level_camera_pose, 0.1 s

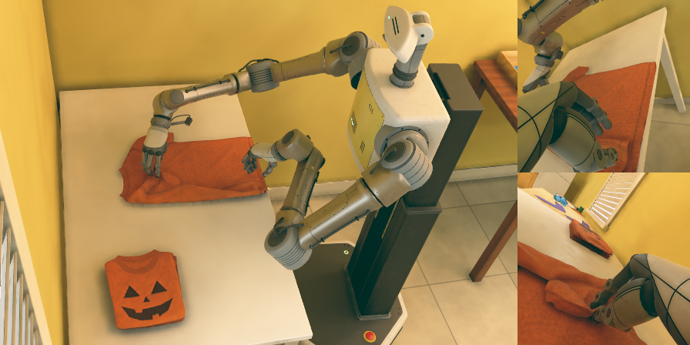R -157 1556 1431, -7 93 -37, -18 -38 -91, 0, tips 18 46 135, 27 56 136, 3 51 135, -11 50 131. L 187 1515 1441, -2 100 1, 83 2 -56, 27, tips 15 -29 134, 25 -73 136, 6 -73 135, -12 -73 132. Base. Camera 2365, 9 72 68, 99 -12 0
R461889608493593463482462409000t500500500i500500500m500500500r500500500 L547879610498600501583502444027t500500500i500500500m500500500r500500500 B500500500

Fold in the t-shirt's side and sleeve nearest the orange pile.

Rt505537480i491475487m503490495r500502501 L546880611500600500574500433027t499500500m500499500
